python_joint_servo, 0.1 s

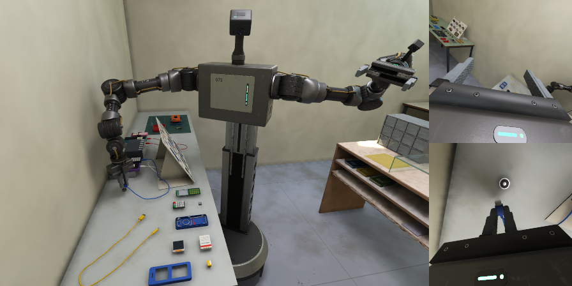R joints 80 55 -113 95 -56 -6 51, 476 -412 64, 3 7 -100, -98 21 -2, 15. L joints 109 120 -64 126 -40 27 -65, 351 519 611, 91 -41 -11, -38 -90 20, 110. Torso joints 855. Base. Camera 1130 327 696, -84 -34 -41, -39 92 2
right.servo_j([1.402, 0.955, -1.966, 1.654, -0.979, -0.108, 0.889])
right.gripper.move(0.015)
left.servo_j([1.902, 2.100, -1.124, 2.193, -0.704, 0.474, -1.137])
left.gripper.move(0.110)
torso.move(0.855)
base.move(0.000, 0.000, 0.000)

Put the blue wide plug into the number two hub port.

right.servo_j([1.469, 1.086, -1.965, 1.853, -1.021, -0.119, 0.841])
right.gripper.move(0.000)
left.servo_j([1.902, 2.099, -1.125, 2.194, -0.703, 0.472, -1.137])
